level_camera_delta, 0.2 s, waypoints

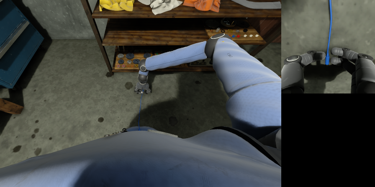R 16 937 503, 0 100 0, -99 -1 17, 15, tips 0 -19 157, 15 19 159, -15 19 159. Base. Head 0 62. Camera 938, 0 88 47, 100 0 0

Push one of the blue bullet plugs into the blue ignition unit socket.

R501503500500500500485t500510495i500491496m500491496 B500500500
